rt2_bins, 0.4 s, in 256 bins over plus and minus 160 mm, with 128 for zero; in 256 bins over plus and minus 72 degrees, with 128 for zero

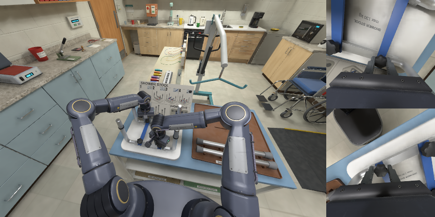R 369 93 72, 0 0 -100, 38 92 0, 41. L 542 221 73, 0 0 -100, -22 98 0, 31. Base. Camera 54 16 728, 69 12 -71, 18 -98 0

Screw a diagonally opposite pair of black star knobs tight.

0 128 128 128 128 128 134 254 128 128 129 128 128 122 149 128 128 128
